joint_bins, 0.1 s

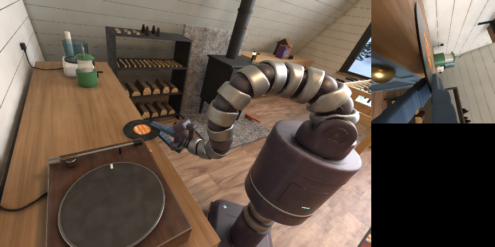R joints 108 30 -27 28 53 -34 109, -65 -657 2, -26 -96 0, -1 0 100, 2. Torso joints 176. Camera 618 -400 519, -83 -12 -55, -25 96 16

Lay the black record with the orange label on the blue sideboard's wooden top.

128 128 128 128 128 128 128 37 128
